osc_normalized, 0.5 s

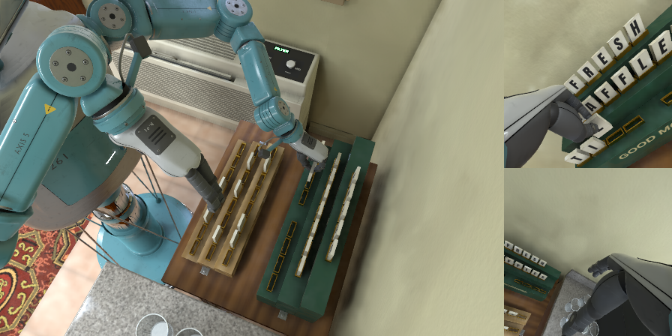R 467 38 636, 0 0 -100, 100 0 0, 96, tips 15 -12 123, 21 106 124, 4 106 125. L 532 381 200, 11 4 -99, -94 -32 -12, 0, tips 15 -38 124, 16 -56 125, 7 -45 63. Base. Camera 699 -92 1148, -28 35 -89, 80 60 -2

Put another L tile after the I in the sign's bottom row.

[0.000, 0.000, 0.000, 0.000, 0.000, 0.000, -1.00, 0.000, 0.000, 0.000, 0.000, 0.000, 0.000, 0.000, 0.000, 0.000, 0.019, -0.004, -0.154, 0.000, 0.000, 0.000, 1.00, 0.000, 0.000, 0.000, 0.000, 0.000, 0.000, 0.000, 0.000, 0.000, 0.000, 0.000, 0.000]
